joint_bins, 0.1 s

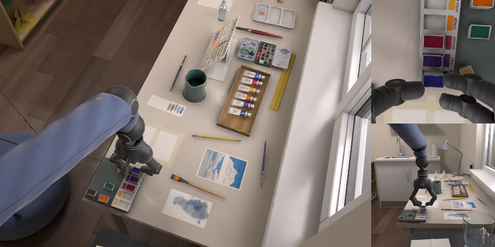R joints 114 33 -123 110 -64 12 1, 725 -170 790, -1 1 -100, -96 28 1, 21, tips 0 -23 159, 15 22 161, -15 20 160. Torso joints 540. Base. Camera 864 -618 1823, 0 52 -85, 100 6 4

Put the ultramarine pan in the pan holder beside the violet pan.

128 128 128 127 129 128 128 30 128 128 128 128 128 128 128 128 128 128 128 128 128
